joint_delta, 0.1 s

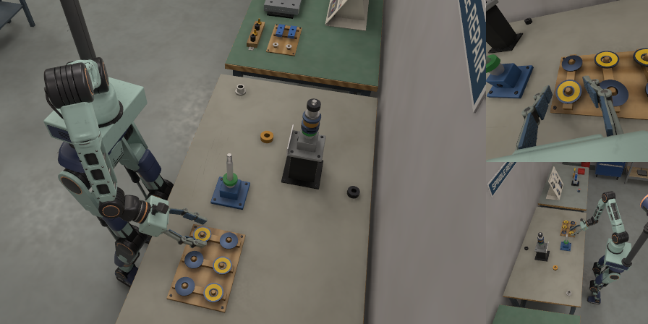R joints 53 49 2 121 98 51 11, 478 -210 903, 74 32 -59, 41 -91 1, 70. Torso joints 425. Base. Camera 856 -799 2061, -24 59 -77, 93 37 0

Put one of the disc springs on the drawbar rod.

R500504501502510499492460 B500500500
